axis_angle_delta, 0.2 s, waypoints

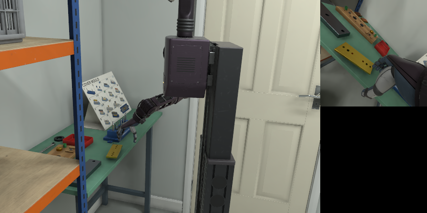R 290 -196 59, 0 0 -100, 99 -15 0, 63, tips 12 2 105, 18 77 105, 3 78 105, -11 78 102, -23 79 90. Base. Camera 122 1183 663, 1 -96 -30, -100 -2 4

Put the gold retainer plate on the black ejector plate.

position: 3.2 3.2 0.1; rotation: 0.02 -0.01 1.00 3.0; gripper: 6.4; thumb: 0.0 -0.1 0.0; index: 0.0 0.0 0.0; middle: 0.0 0.0 0.0; ring: 0.0 0.0 0.0; little: 0.0 0.0 0.0
base: 0.0 0.0 0.0
